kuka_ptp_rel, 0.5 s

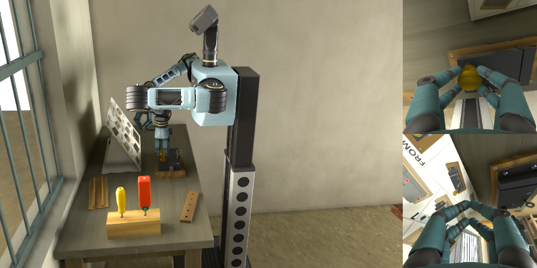R joints 94 95 -119 124 106 -46 -148, 362 -262 159, 16 55 -82, -96 28 0, 0, tips 18 -6 131, 19 7 130, -19 5 130, -19 -8 130. L joints 92 1 -116 113 -98 65 14, 259 -48 117, -1 0 -100, -17 -99 0, 24, tips 20 19 129, 19 -21 130, -19 -21 130, -19 20 130. Torso joints 802. Base. Camera 277 1361 830, -13 -91 -40, -99 13 2

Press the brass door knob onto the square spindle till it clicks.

R: PTP_REL {A1 -0.06, A2 0.13, A3 -0.04, A4 0.27, A5 -0.30, A6 0.13, A7 0.19}
L: PTP_REL {A1 0.11, A2 0.10, A3 0.06, A4 0.34, A5 -0.09, A6 0.05, A7 0.25}
L: GRIP(34.1)
L: SET_thumb({thumb_x 1.2, thumb_y 15.3, thumb_z 3.7})
L: SET_index({index_x 0.0, index_y -24.8, index_z 6.8})
L: SET_middle({middle_x 0.0, middle_y -25.4, middle_z 7.8})
L: SET_ring({ring_x 0.0, ring_y 24.5, ring_z 7.7})
